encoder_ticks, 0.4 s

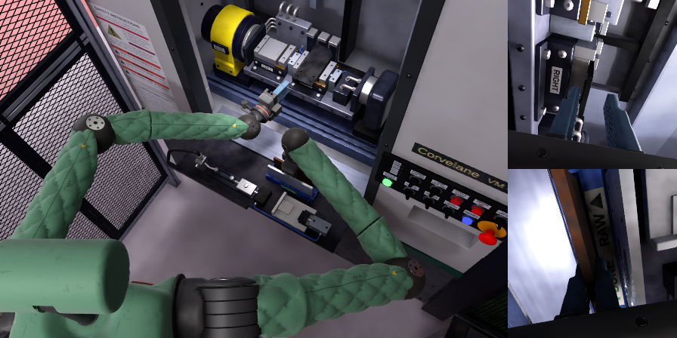R joints 17 55 -26 114 57 -98 159, 629 -420 59, 0 0 -100, -83 56 0, 8. L joints 81 -5 -116 70 -33 -43 42, 900 -405 191, 75 -67 0, 0 0 100, 28. Torso joints 763. Base. Camera -94 -385 1468, 47 7 -88, -3 -100 -9
2239,2675,1749,3350,2694,935,3860,8,2975,1991,723,2843,1675,1555,2524,28,763,0,0,2048

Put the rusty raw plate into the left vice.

2246,2679,1756,3361,2704,919,3867,0,2976,2004,725,2862,1652,1558,2534,33,763,0,0,2048
